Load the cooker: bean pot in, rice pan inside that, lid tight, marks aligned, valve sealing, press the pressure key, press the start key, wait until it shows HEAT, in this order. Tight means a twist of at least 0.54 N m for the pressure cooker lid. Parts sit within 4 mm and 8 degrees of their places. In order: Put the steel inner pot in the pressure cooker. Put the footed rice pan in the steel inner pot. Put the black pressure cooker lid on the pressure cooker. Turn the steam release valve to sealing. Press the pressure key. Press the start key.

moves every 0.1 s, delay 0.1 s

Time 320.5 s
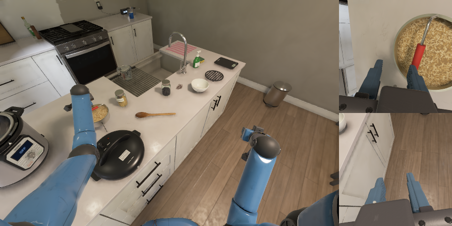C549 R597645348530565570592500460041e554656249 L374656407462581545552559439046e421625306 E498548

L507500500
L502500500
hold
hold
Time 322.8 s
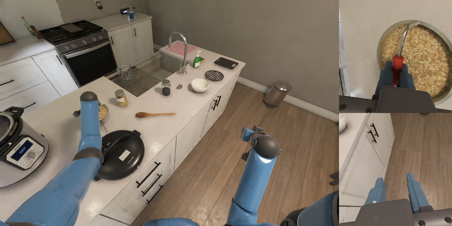C549 R597645348530565570592500460041e554656249 L377667407461581544553559440014e424627305 E498548

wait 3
L500496499
L500492499
L500483500
L500474501
L501467499
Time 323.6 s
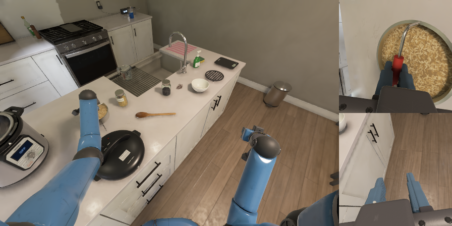C549 R597645348530565570592500460041e554656249 L377663406461581544554559439014e424627305 E498548

L500464498
L496462496
L491460493500499500500
L485458490
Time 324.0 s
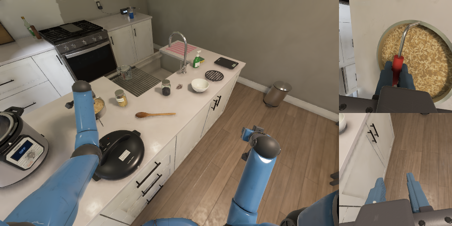C549 R597645348530565570592500460041e554656249 L376649405461581544554558439014e423625307 E498548

L481455487501499500500
L478454483501498500500
L477453482501497501500
L475454481501497501500
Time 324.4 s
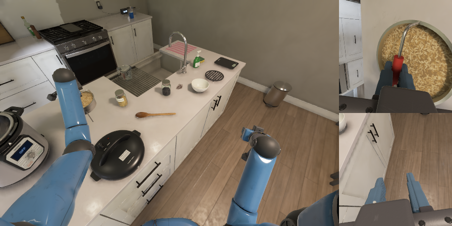C549 R597645348530565570592500460041e554656249 L367630400460581542556558440014e418620309 E498548

L474455481501497500500
L472458479500497500500
L471459478500496501500
L470461477501495501500
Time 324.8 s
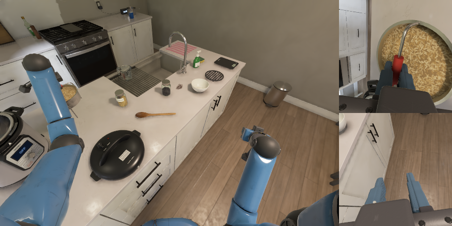C549 R597645348530565570592500460041e554656249 L355612391458581540558558443014e410613310 E498548

L468463476501495500500
L466467474500494500500
L465470472500493501500
L464473471501493501500
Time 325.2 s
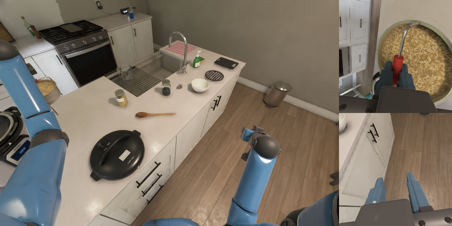C549 R597645348530565570592500460041e554656249 L340598381455581537563558448014e400605310 E498548

L462476471501493500500
L461481470500492500500
L460485468500490501500
L459489467500490501500
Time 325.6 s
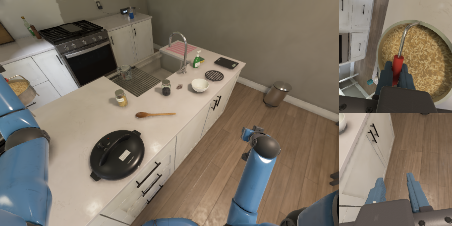C549 R597645348530565570592500460041e554656249 L323590369451581531568558456014e390598307 E498548

L459492467500490500500
L459497467500489500500
L459500468501489501500
L460503468501489501500
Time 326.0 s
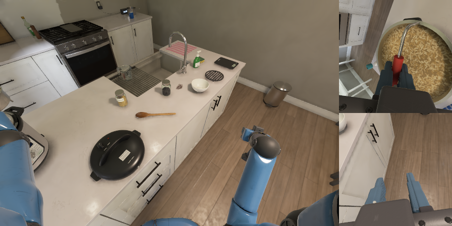C549 R597645348530565570592500460041e554656249 L304588355446581523575558468014e381593301 E498548

L461505468500489500500
L464505471500489500500
L470505475500491501500
L480503483500494501500
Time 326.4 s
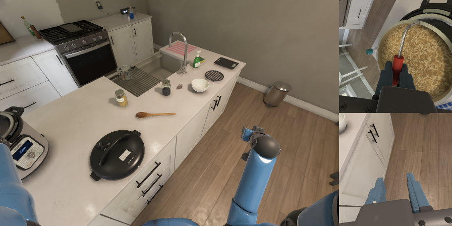C549 R597645348530565570592500460041e554656249 L287592342443581514579559481014e374589294 E498548

L489501490500496500500
L497499496
hold
hold
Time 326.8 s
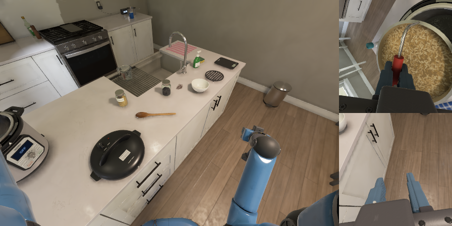C549 R597645348530565570592500460041e554656249 L281594338443581511580558484014e372586292 E498548

hold
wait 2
L502496499
L503495499
hold
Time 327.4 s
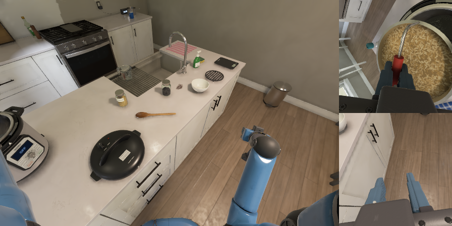C549 R597645348530565570592500460041e554656249 L282593338443581511580559484014e372586292 E498548

hold
hold
hold
E508500
E532500
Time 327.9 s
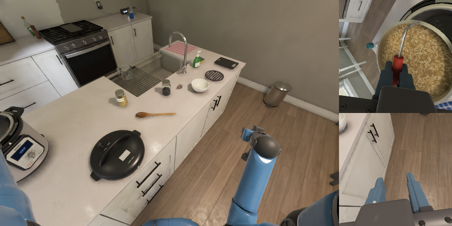C549 R597645348530565570592500460041e554656249 L282593339443581511580559484014e372586292 E498548

E565500
E593500
E606500
E599500
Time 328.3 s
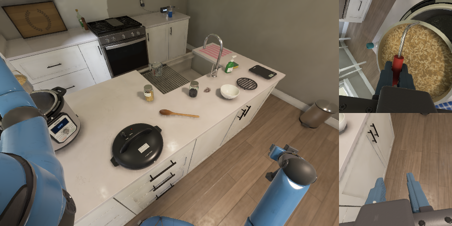C549 R626645316549565559577500436041e557656233 L321593394448581527572559463014e394586325 E514548

E573500
hold
hold
hold
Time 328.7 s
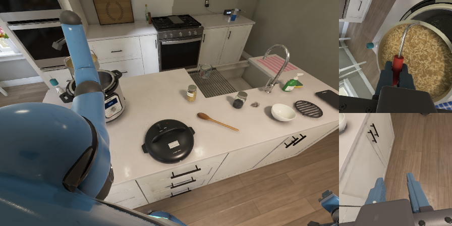C549 R646645273564565542554500416041e555656215 L378593440458581541557559443014e427586352 E531548

hold
hold
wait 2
L500504498
L500514498
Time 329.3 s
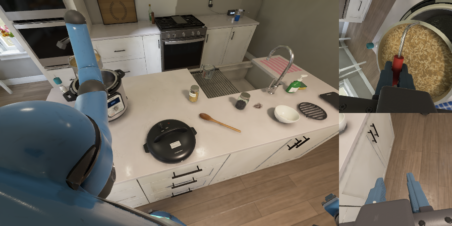C549 R646645272564565541553500415041e555656214 L380593441459581542557559442014e428586352 E532548

L501530499
L501541499
L501549499
L501550499
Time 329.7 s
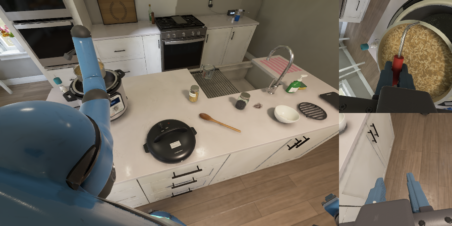C549 R646645272564565541553500415041e555656214 L380609442459581542557559442014e429595350 E532548

L501550498
L502548498500500501500
L502541498
L502532498
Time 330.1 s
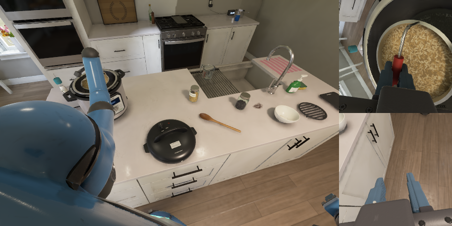C549 R646645272564565541553500415041e555656214 L380632442458581542556559442014e431607346 E532548

L501519498
L501509498
L500500499
hold
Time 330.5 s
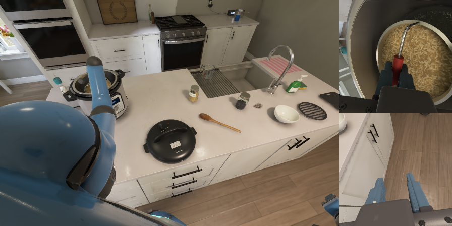C549 R646645272564565541553500415041e555656214 L380640442458581542556559442014e432611344 E532548

hold
L501497498
hold
hold
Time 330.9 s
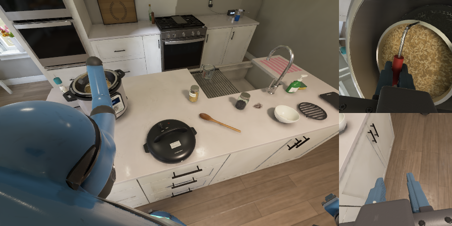C549 R646645272564565541553500415041e555656214 L380640441458581542556559442014e432611344 E532548

L501497499
hold
L501497499
L501499499
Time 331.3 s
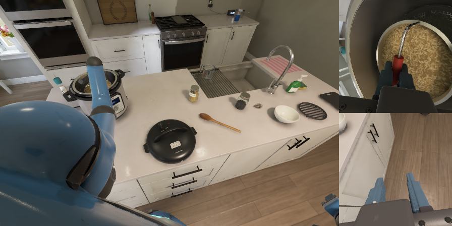C549 R646645272564565541553500415041e555656214 L380641442458581542556559442014e432611344 E532548

L501501499
L501502499500499500500
L501500499
hold
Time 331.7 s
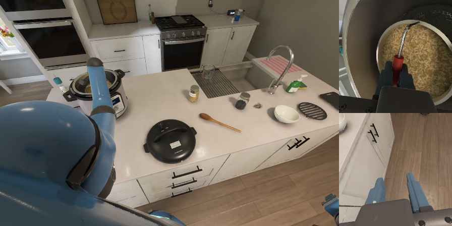C549 R646645272564565541553500415041e555656214 L380642442458581541557559443014e432611344 E532548

L501500499500500500528
hold
L500501499
hold
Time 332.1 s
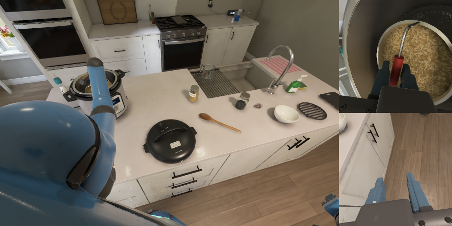C549 R646645272564565541553500415041e555656215 L380642442458581541557559443030e432610344 E532548

L500502499
hold
hold
hold
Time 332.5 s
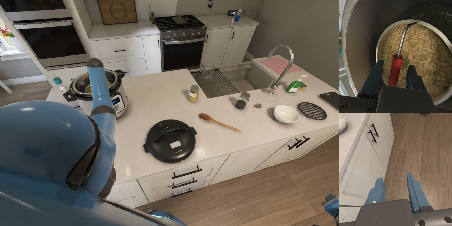C549 R646645272564565541553500415041e555656215 L380643442458581541557559443042e432611344 E532548

hold
hold
hold
L500500500
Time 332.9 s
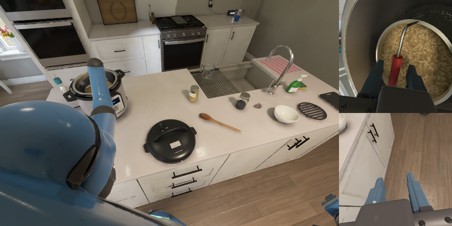C549 R646645272564565541553500415041e555656215 L380642442458581541557559443042e432611344 E532548

hold
L500500500
hold
hold
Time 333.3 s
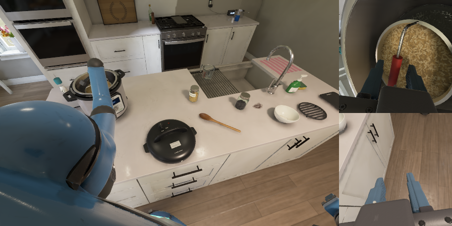C549 R646645272564565541553500415041e555656215 L380643442458581541557559443042e432611344 E532548

hold
hold
hold
L501495499
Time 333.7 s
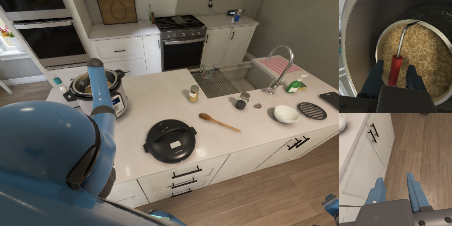C549 R646645272564565541553500415041e555656215 L380643442458581541557559443042e432611344 E532548

L502488498
L505477498
L509469498501501500500
L519466502505502499500
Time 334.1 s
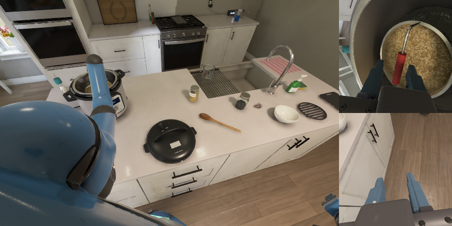C549 R646645272564565541553500415041e555656215 L382636441458581542557559443042e433611344 E532548

L530467506508503498512
L541470509510504498500
L550475510511505497525
L555481507511506496500
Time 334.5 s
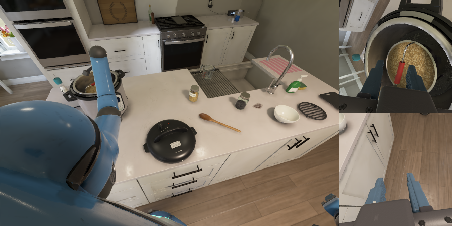C549 R646645272564565541553500415041e555656215 L397622444463576554556565448046e437613344 E532548

L557486502511507495500
L558492498510507495500
L558497494508507494500
L558501491506507493500
